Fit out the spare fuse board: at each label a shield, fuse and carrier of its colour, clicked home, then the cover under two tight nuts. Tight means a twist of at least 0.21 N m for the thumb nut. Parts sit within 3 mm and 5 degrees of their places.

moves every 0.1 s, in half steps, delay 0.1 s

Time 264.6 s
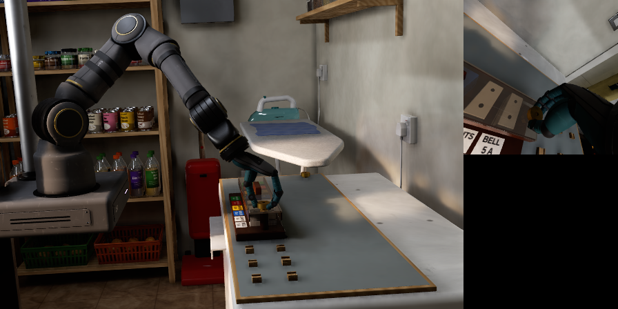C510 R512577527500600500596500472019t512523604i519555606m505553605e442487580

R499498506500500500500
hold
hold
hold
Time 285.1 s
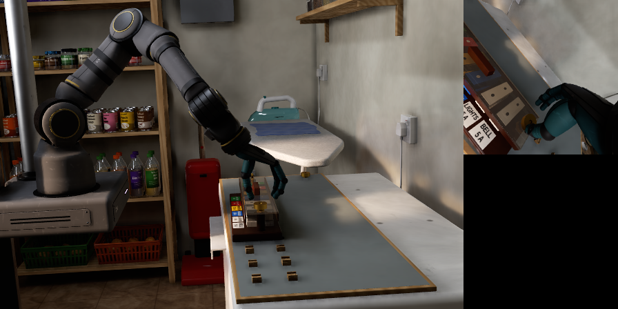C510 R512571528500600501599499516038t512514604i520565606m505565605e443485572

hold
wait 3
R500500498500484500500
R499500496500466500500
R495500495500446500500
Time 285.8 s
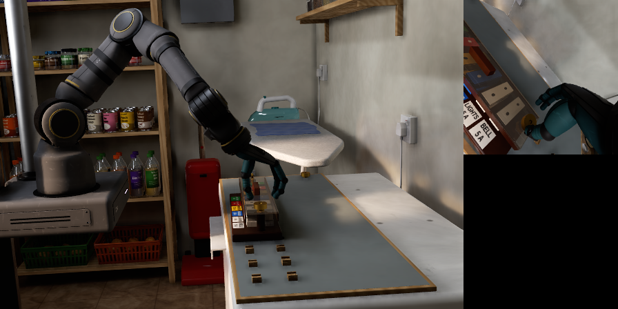C510 R512571528500600500598500519040t512513604i520565606m505566605e443485571

R495500493500436500500
R493502493500432500500
R493508493500436500500e534530465
R495520495500452500500
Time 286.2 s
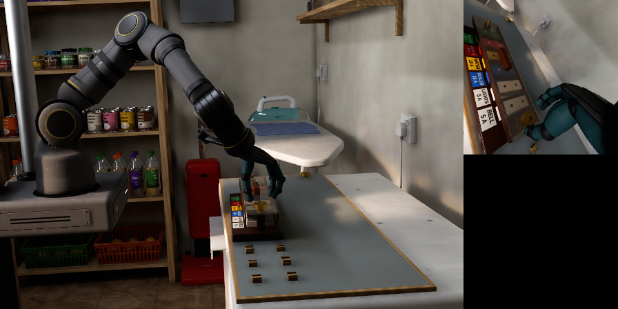C510 R511572527500600500586500551040t512513604i520565606m505566605e447487565

R498532498
R500528500
R500518500
hold
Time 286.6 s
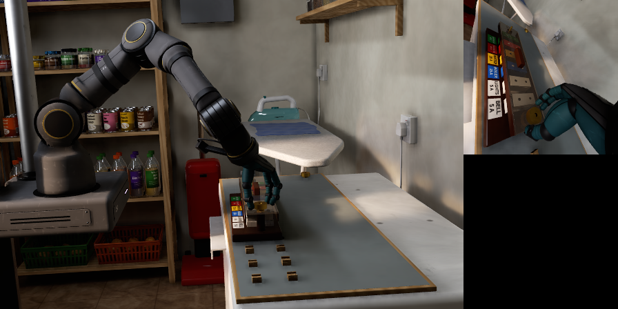C510 R511576526500600500577500564040t512513604i520565606m505566605e451492562

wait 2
Rt500503500i500497500m500497500
Rt500506500i500494500m500495500
Rm500495500
R498498500t500505500i500494500m500495500
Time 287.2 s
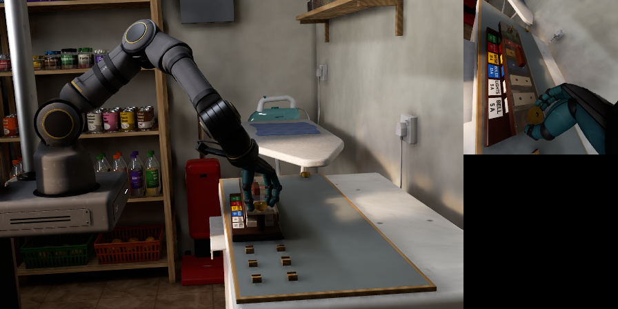C510 R511576526500600500577500564036t513515604i520563606m505563605e452492562

Rt500504500i500494500m500495500
Rt500504500i500494500m500495500
Rt500504500i500494500m500495500
Rt500504500i500499500m500499500
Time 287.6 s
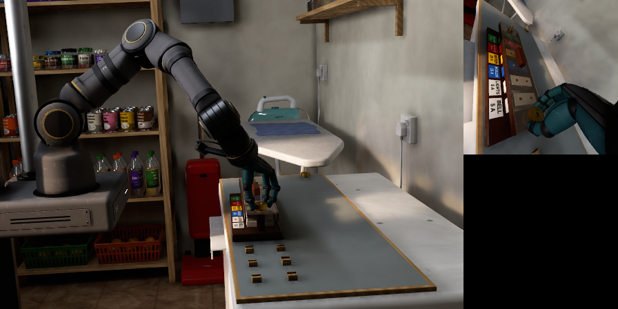C510 R510576527500600500577500564024t513520604i520557606m505558605e451492562

R500500498t501510498i499494498m500495498
Rt502520493i498489496m499490496
Rt503528488i497484494m499486493
Rm499487494
Rt503528489i497483494m500486494
Rt502527489
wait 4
R500500498500510500500
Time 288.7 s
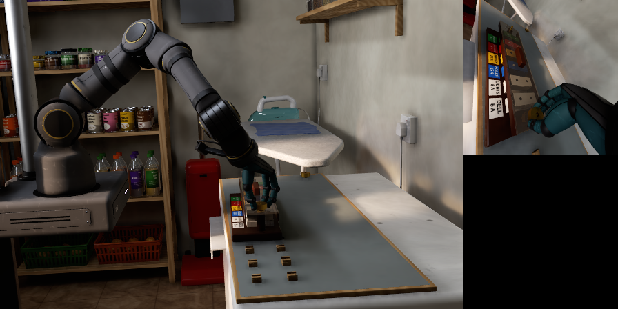C510 R510576527500600500577500564019t513523604i520555605m505555605e451492562

R500500500500518500500
R500498500500526500500
R500498498500528500500
R500500498500530500500
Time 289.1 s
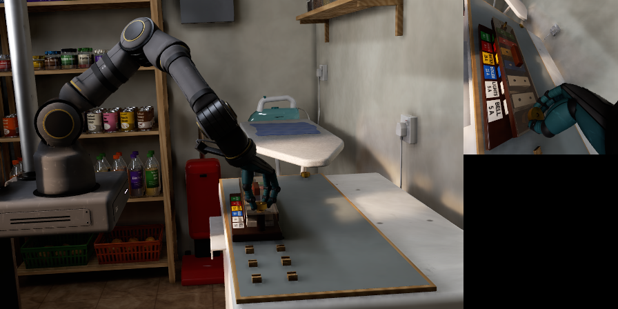C510 R510576527500600500582500557019t511523604i520554605m505555605e451491563

R500498498500530500500
R500500498500530500500
R501498496500530500500
R501498496500530500500t508528489i498485495e489492521
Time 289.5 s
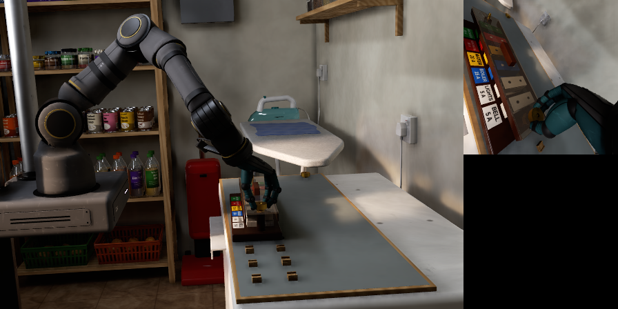C510 R510576527500600500590500543019t508523604i520554605m506556605e448488565

R501498496500532500500
R501500496500532500500
R501500496500530500500t511528489
R501500496498522502500
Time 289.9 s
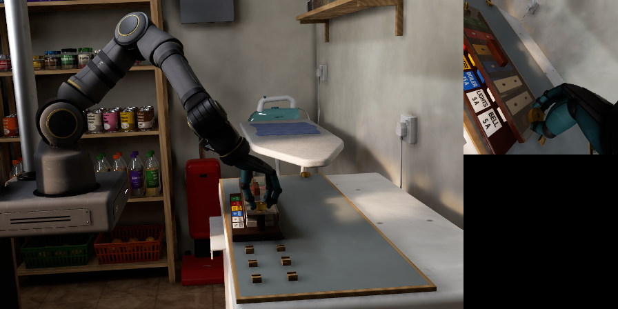C510 R510576527500600501596499527018t506523603i522552605m506556605e446487568

hold
Rt514528489m499485494
hold
R501498494500502500500
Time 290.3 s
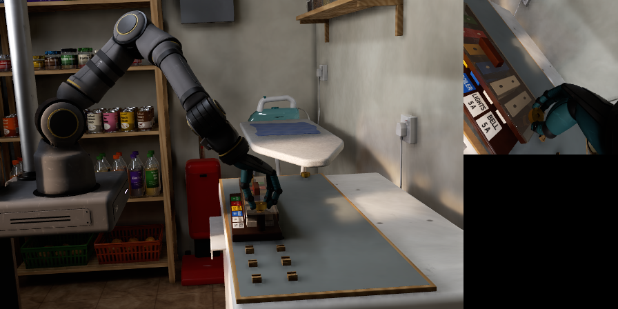C510 R510576527500600500598500521018t506524603i522552605m506556605e445486570

Rt516528488i496486494
R501498496500496500500
R501500496500484500500
R501500496500474500500
R501500496500468500500t515529487i495485494m498484493
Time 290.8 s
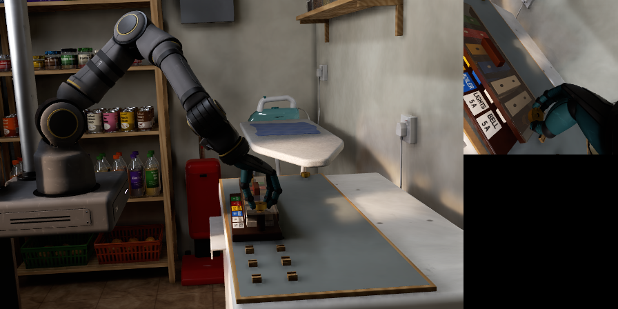C510 R510576527500600500597500525019t509523604i522553605m506556605e446487569

R501500496500470500500
hold
hold
Rm499486494
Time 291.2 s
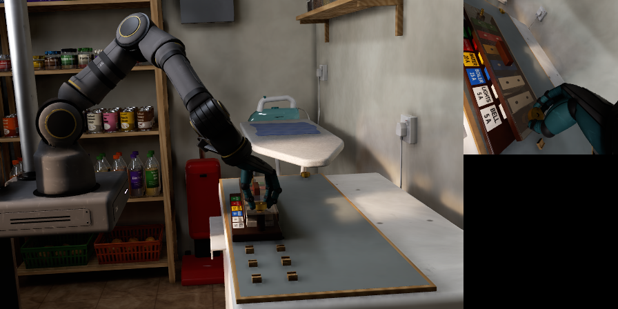C510 R510576527500600500592500540019t512523604i520554605m505555605e448488566

hold
hold
R500498498t506515495i499491497m500493497
Rt499500500i500499500m501500500
R500496498t500499500i500501500m501501500
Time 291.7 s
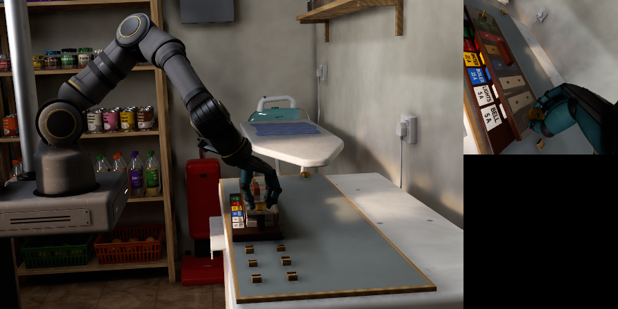C510 R510576527500600500591500541020t513523604i520554605m504555605e448488566

R500494498t500499500i499502500m501502500
R500486498t501499500i499502500m500502500
R500476498t501498500i499502500m500502500
R500466498t501492500i500508500m500508500
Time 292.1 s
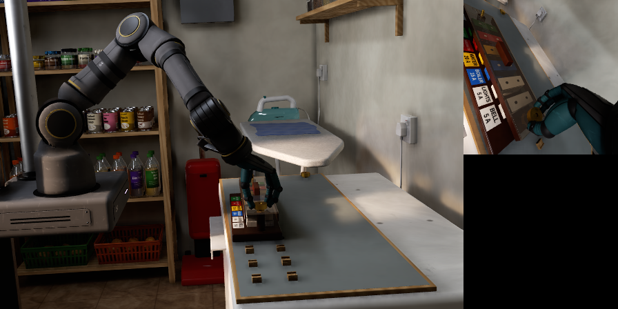C510 R510575527500600500592500540025t512520604i520557606m505558605e447488566

R500464500t500492500i500509499
R500472500t500494500i500507500
Re497498506
hold
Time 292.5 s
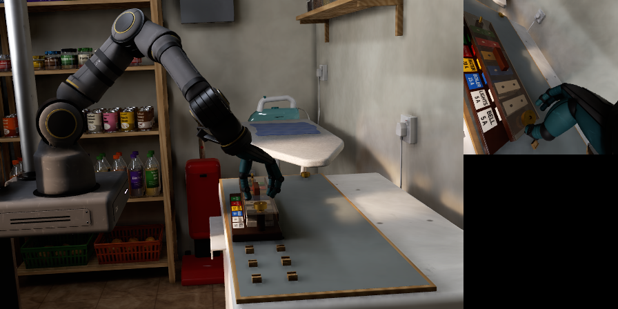C510 R510570527500600500592500540039t513513604i520565605m505565605e445485566

Ri500499500
hold
hold
B500503500
B500510500
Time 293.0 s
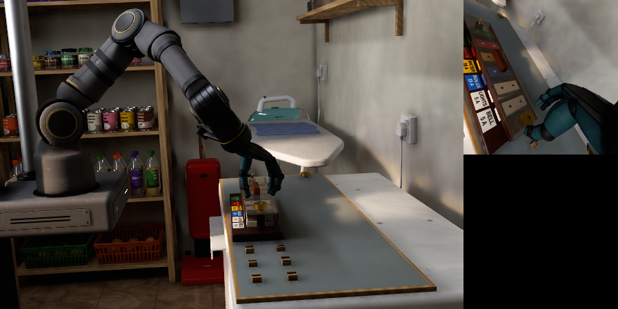C510 R510570526500600500592500540041t513512604i520566606m505565605e445485567

Rt500501500 B500522500
B501535500
B501546500
B501554500
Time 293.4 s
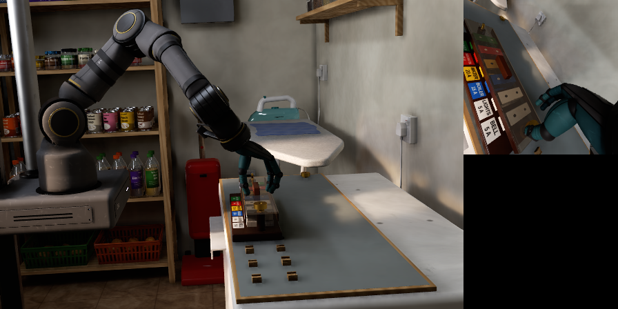C510 R510570534500600500592500540040t513513604i520566606m505565605e445485575

B501561500
B501567500
B501570500
B501570500
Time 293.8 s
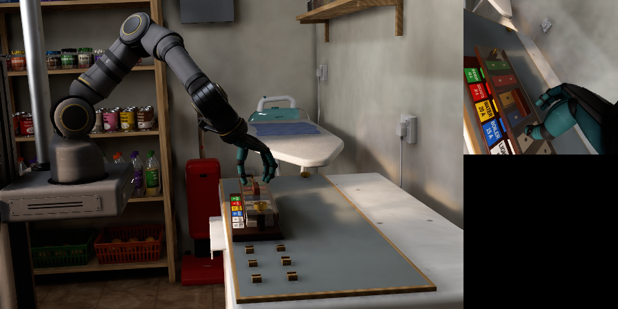C510 R509570558500600500592500540040t513513604i520566606m505565605e444485599

B501568500
B501564500
B501558500
B501549500
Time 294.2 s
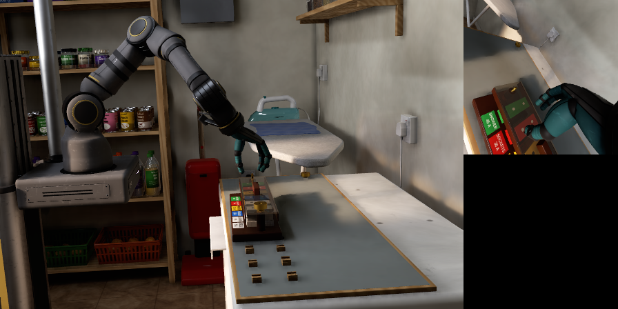C510 R508570587500600500592500540040t513513604i520566606m505565605e442485627

B501539500
B500527500
B500515500
hold
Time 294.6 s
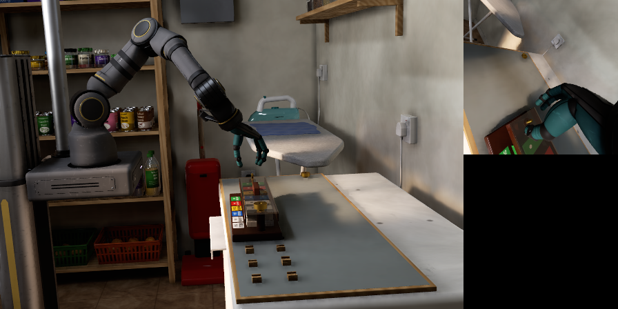C510 R507570604500600500592500540040t513513604i520566606m505565605e442486644

hold
hold
hold
hold
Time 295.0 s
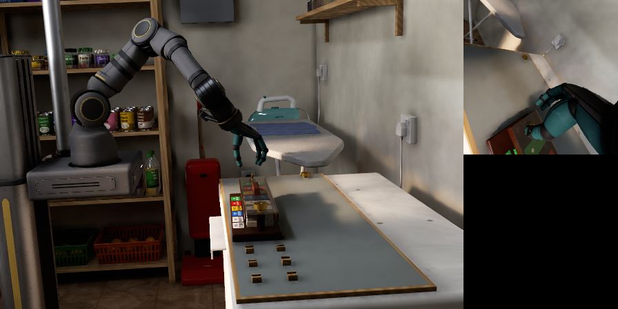C510 R507570604500600500592500540040t513513604i520566606m505565605e442485645

hold
R510500512500502500500
R522500530500504500500
R542500557500510500500
